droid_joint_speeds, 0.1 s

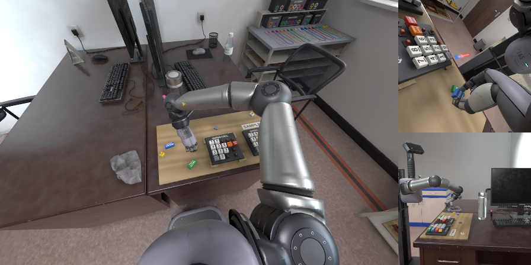R joints 107 23 63 93 132 95 45, 390 -45 75, 0 1 -100, -97 -26 -1, 8, tips 13 25 104, 13 53 105, 5 37 56, -8 34 50. Torso joints 669. Base. Camera 121 -17 571, 56 -13 -82, -22 -97 0

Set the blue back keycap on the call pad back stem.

[0.24, 0.31, -0.26, 0.49, -0.76, 0.15, -1.25, 1.00, 0.000, 0.000, 0.000, 0.000, 0.000, 0.000, 0.000, 0.000, 0.000, 0.000, 0.000, 0.000, 0.002, 0.000, 0.000, 0.00]
